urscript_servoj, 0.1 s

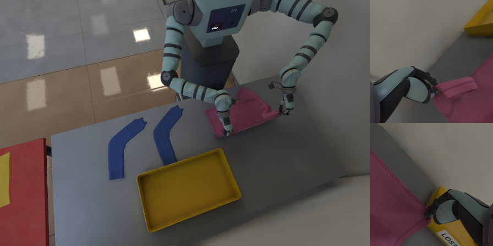R joints 50 36 -47 89 46 -81 78, 593 -145 131, 12 0 -99, 99 0 12, 0, tips 11 46 100, 17 35 101, 3 48 105. L joints 93 53 -103 95 62 -56 103, 594 166 194, 12 0 -99, -99 0 -12, 0, tips 14 -38 102, 23 -47 104, 4 -46 103. Torso joints 314. Base. Camera 813 -488 998, -36 16 -92, 31 95 4
servoj([0.8750, 0.6240, -0.8258, 1.5487, 0.8036, -1.4125, 1.3658]) # right
rq_move(255) # right
set_thumb([0.011, 0.046, 0.100]) # right
set_index([0.017, 0.035, 0.101]) # right
set_middle([0.003, 0.048, 0.105]) # right
servoj([1.6230, 0.9248, -1.7957, 1.6634, 1.0756, -0.9824, 1.8024]) # left
rq_move(255) # left
set_thumb([0.014, -0.038, 0.102]) # left
set_index([0.023, -0.047, 0.104]) # left
set_middle([0.004, -0.046, 0.103]) # left
set_torso([0.314])
set_base([0.000, 0.000, 0.0000])

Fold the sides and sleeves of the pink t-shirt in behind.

servoj([0.8793, 0.5911, -0.8456, 1.4528, 0.7183, -1.2983, 1.3312]) # right
set_thumb([0.016, 0.061, 0.089]) # right
set_index([0.016, 0.027, 0.096]) # right
set_middle([0.004, 0.037, 0.100]) # right
servoj([1.5742, 0.8814, -1.7847, 1.5873, 0.9939, -0.9487, 1.8140]) # left
set_thumb([0.017, -0.061, 0.089]) # left
set_index([0.016, -0.031, 0.096]) # left
set_middle([0.003, -0.040, 0.100]) # left
